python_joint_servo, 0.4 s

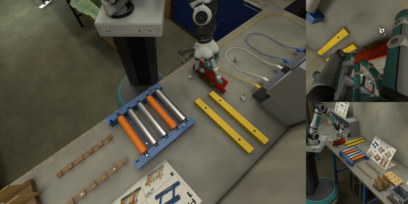R joints -61 20 126 -9 16 -63, 308 428 173, 18 24 -95, -68 73 5, 17, tips 0 -16 146, 112 -36 130, 10 14 145, -10 13 145, -111 -36 131. Torso joints 744. Camera 759 256 721, -43 -10 -90, -9 99 -7
arm.servo_j([-1.067, 0.357, 2.195, -0.159, 0.287, -1.105])
arm.gripper.move(0.017)
arm.move_thumb(0.000, -0.016, 0.146)
arm.move_index(0.112, -0.036, 0.130)
arm.move_middle(0.010, 0.014, 0.145)
arm.move_ring(-0.010, 0.013, 0.145)
arm.move_little(-0.111, -0.036, 0.131)
torso.move(0.744)

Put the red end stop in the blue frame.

arm.servo_j([-1.263, 0.456, 2.096, -0.495, 0.339, -0.606])
arm.gripper.move(0.019)
arm.move_thumb(0.000, -0.017, 0.147)
arm.move_index(0.114, -0.037, 0.128)
arm.move_middle(0.011, 0.014, 0.147)
arm.move_ring(-0.011, 0.015, 0.147)
arm.move_little(-0.114, -0.037, 0.128)
